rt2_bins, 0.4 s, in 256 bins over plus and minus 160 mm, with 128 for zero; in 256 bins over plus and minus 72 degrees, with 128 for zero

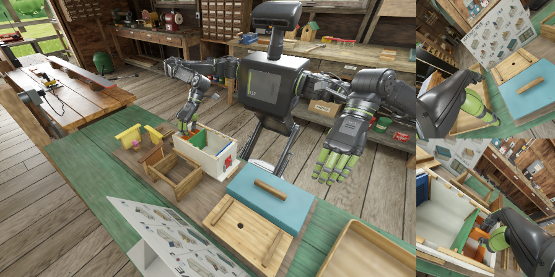R 454 -163 123, 3 0 -100, 100 -4 3, 17, tips 14 30 124, 24 62 125, 6 63 125, -10 41 59, -22 41 54. L 451 365 252, 0 0 -100, -100 1 0, 96, tips 15 12 123, 21 -106 124, 4 -106 125, -13 -107 122, -28 -104 102. Base. Camera 917 359 646, -58 -51 -63, -64 77 -4

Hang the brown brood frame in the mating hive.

0 134 126 152 129 127 122 177 128 123 128 128 134 128 128 133 128 128 128 131 128 128 130 128 128 128 128 128 128 0 128 128 128 128 128 128 128 128 128 128 128 128 128 128 128 128 128 128
